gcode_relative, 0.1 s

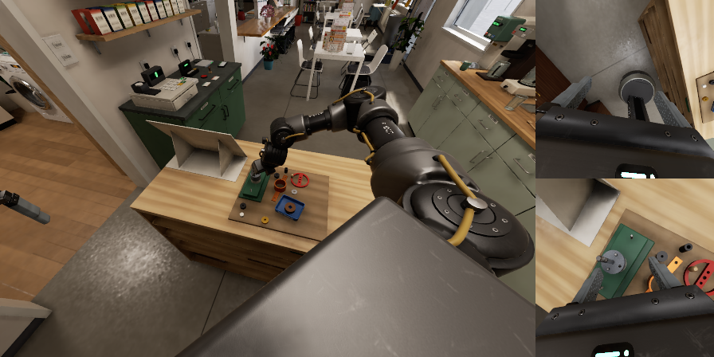R 583 -335 127, 50 -6 -86, -12 -99 0, 80. L 549 317 360, 0 0 -100, 0 -100 0, 110. Head -35 49. Camera 114 -42 713, 54 -37 -76, -57 -82 0

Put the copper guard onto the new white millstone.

T1 G91 G1 X-11.5 Y-12.8 Z-6.6 A-0.1 B-0.1 C-0.7 S80.2
